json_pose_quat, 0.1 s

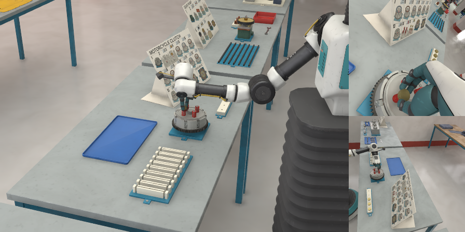R 546 -303 128, 1 0 -100, -15 -99 -1, 16, tips 15 30 124, 24 60 125, 6 62 126, -10 43 56, -22 42 51. Base. Camera 481 1543 1054, 5 -88 -47, -100 -6 1
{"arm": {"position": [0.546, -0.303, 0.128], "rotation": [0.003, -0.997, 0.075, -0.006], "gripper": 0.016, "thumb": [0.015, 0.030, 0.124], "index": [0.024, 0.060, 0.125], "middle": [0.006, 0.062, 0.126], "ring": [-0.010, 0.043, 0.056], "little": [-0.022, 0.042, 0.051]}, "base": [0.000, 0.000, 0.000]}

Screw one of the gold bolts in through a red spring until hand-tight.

{"arm": {"position": [0.546, -0.302, 0.129], "rotation": [0.001, -0.962, 0.272, -0.001], "gripper": 0.001, "thumb": [0.019, 0.052, 0.117], "index": [0.022, 0.050, 0.122], "middle": [0.005, 0.050, 0.121], "little": [-0.021, 0.041, 0.051]}}
